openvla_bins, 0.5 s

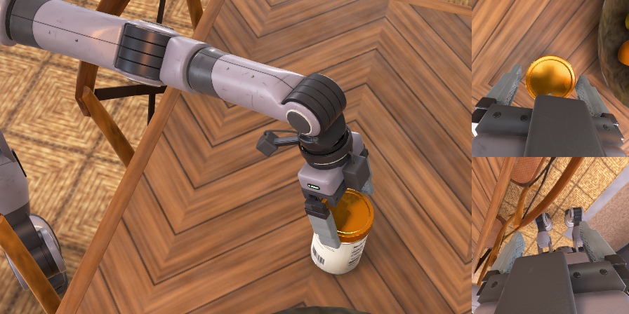R -445 87 813, 0 56 83, -89 38 -25, 94. L 158 78 997, 30 68 67, -54 70 -47, 94. Camera 999, 0 -56 -83

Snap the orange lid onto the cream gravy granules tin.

128 128 128 128 128 128 255 123 117 117 128 128 128 254
